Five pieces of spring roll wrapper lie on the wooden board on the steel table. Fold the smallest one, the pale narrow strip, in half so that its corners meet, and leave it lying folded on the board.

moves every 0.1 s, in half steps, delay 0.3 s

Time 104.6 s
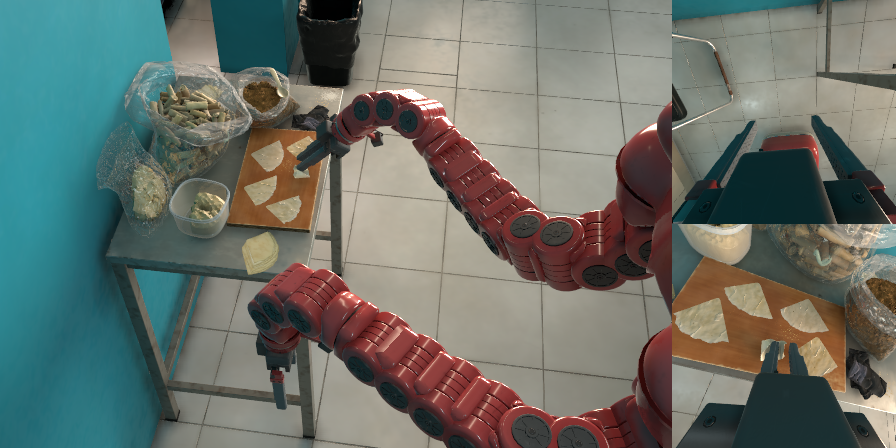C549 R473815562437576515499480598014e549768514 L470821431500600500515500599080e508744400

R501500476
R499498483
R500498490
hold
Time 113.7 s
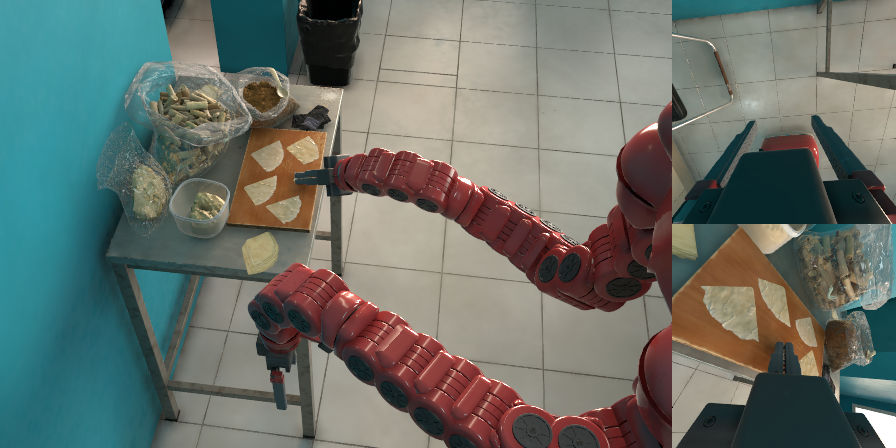C549 R472815551434556549492429570002e563789501 L470822431500600500515500599080e508744400

hold
L502498499
hold
R505492493492502499505
R508484488479508496500
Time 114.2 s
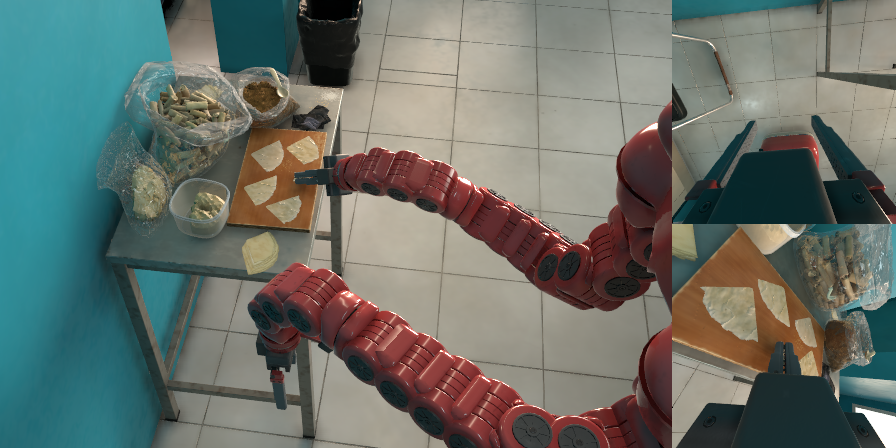C549 R472815551434557549492429570003e563789501 L470821431500600500515500599080e508744400

R509478485467514493500
R507474489459516494500
R503476495455518492500
R497478500454516494500
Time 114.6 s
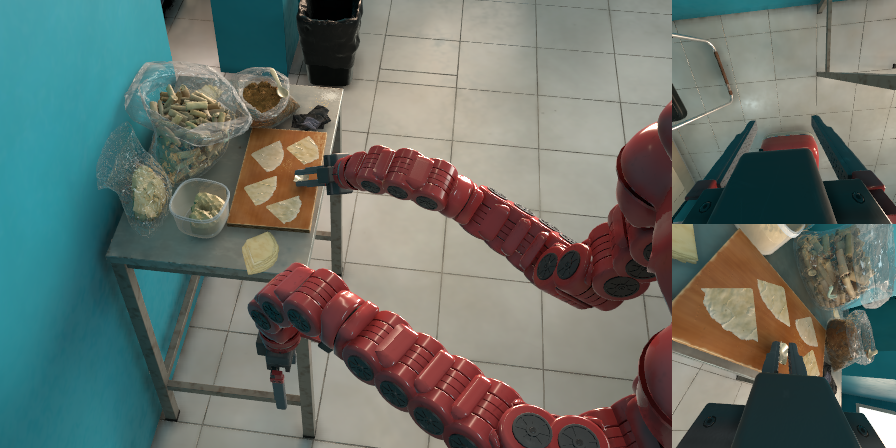C549 R473814550435559547492433573012e562788502 L470821431500600500515500599080e508744400

R491480505455516495500
R492488509455516495500
R489490509453516496500
R490496510453516496500
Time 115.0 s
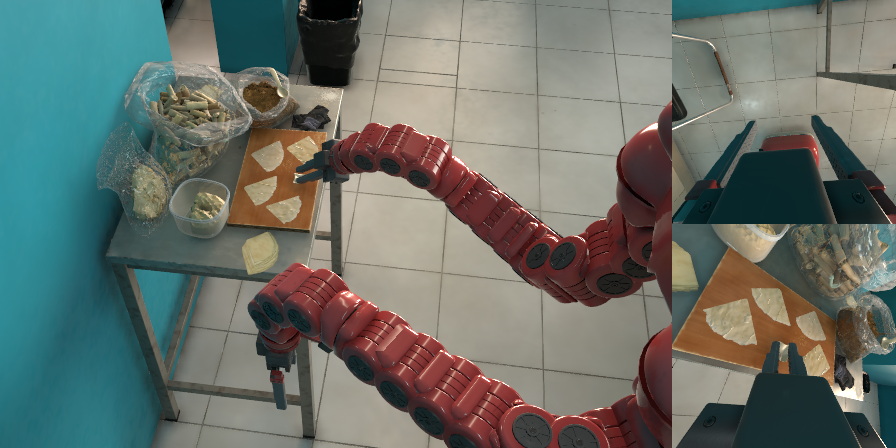C549 R473811549440570539497449586012e555780504 L470821431500600500515500599080e508744400

R493500511455516498500
R495504509455514498500
R497506505463512499500
hold
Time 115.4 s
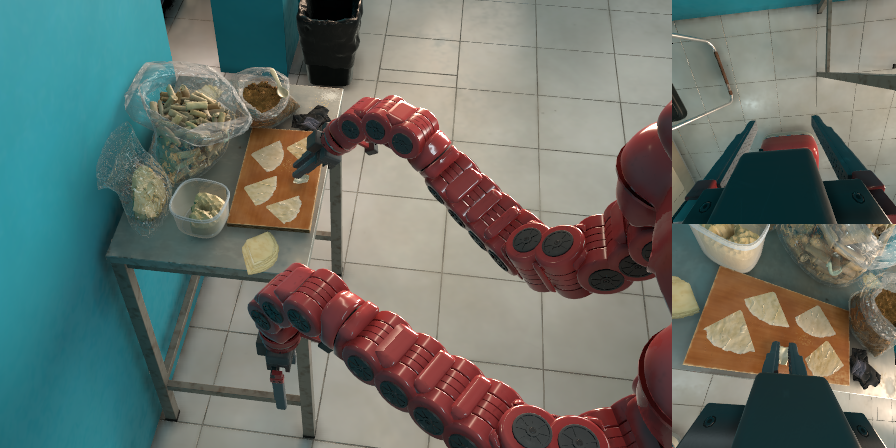C549 R471810551445580524504474596012e546769507 L470821431500600500515500599080e508744400

hold
R503496497497500500500
R503496497
hold
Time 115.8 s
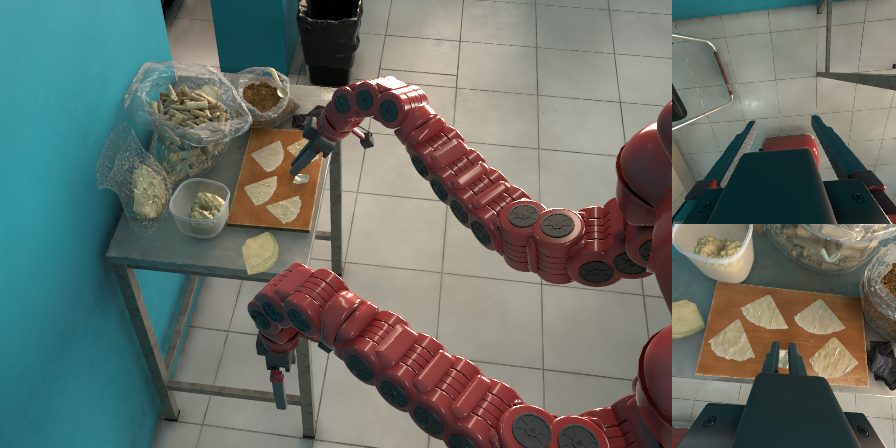C549 R470811553447584508512498599012e540758511 L469821431500600500515500599080e508744400

R502498499
R502506499
R502516499
R502522499
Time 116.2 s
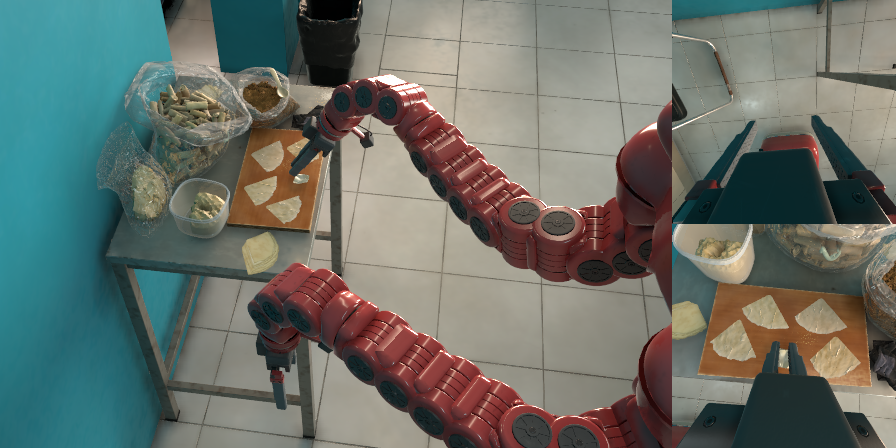C549 R470811553447585506512500599012e539757511 L470821431500600500515500599080e508744400

R500522497
R500520497
R500516497
hold
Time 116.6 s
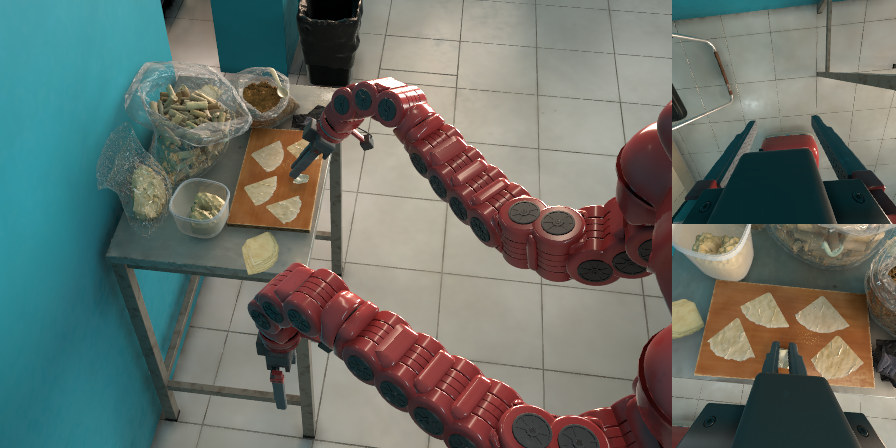C549 R470813553447585506512500599012e539758512 L470821431500600500515500599080e508744400

hold
R500490497
R505482496500502500495
R520476497
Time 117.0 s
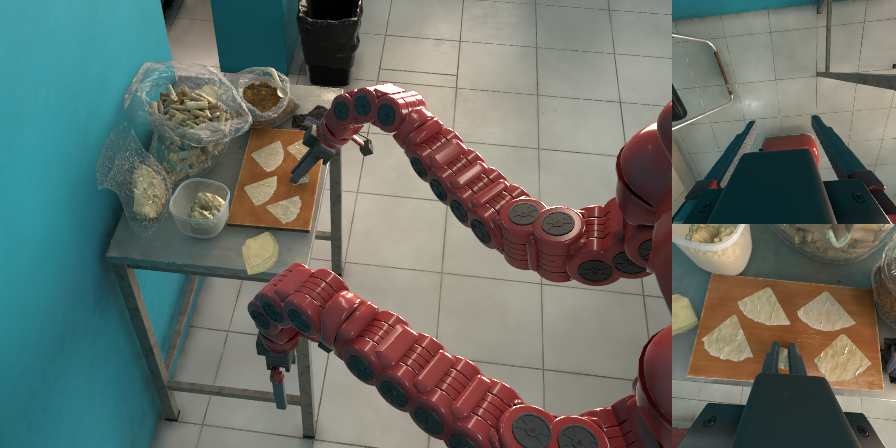C549 R470817553447585506512500599012e539760511 L470821431500600500515500599080e508744400

R537478498500500500496
R540492499
R529506497
R513514497
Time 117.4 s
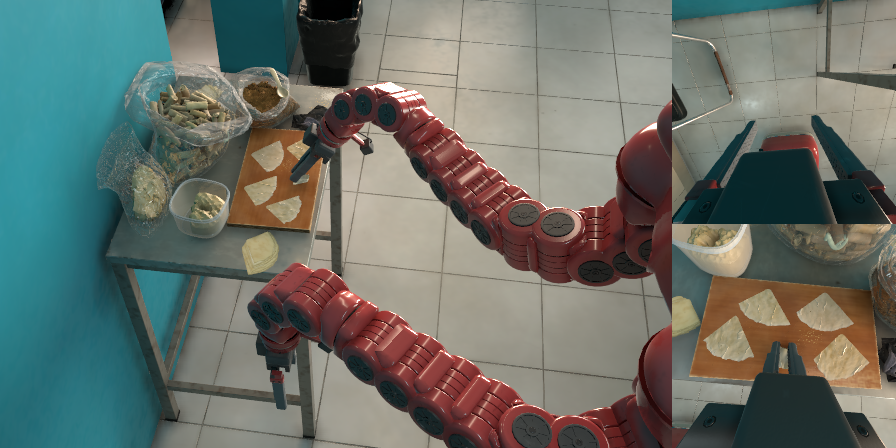C549 R470815553447585507513500599004e540760511 L469821431500600500515500599080e508744400

R505516496
R503512497
hold
hold
